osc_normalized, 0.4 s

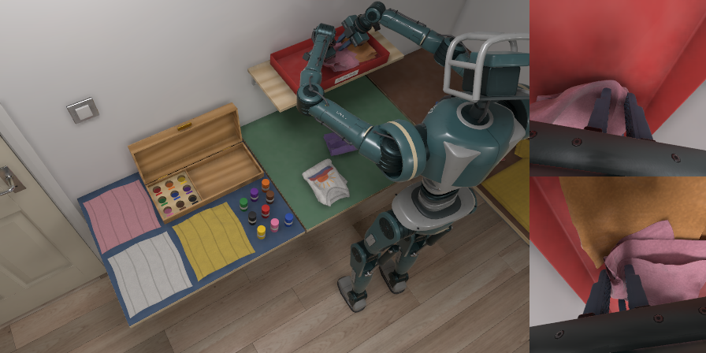R 675 55 380, 32 38 -87, -91 -15 -39, 20. L 659 140 371, 40 -26 -88, 92 14 37, 20. Base. Camera -501 871 1570, 50 -21 -84, -37 -93 2

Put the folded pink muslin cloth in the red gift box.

[0.060, 0.008, 0.024, 0.009, -0.091, 0.000, 0.64, 0.061, 0.010, 0.026, 0.012, -0.086, -0.001, 0.64, 0.000, 0.000, 0.000]
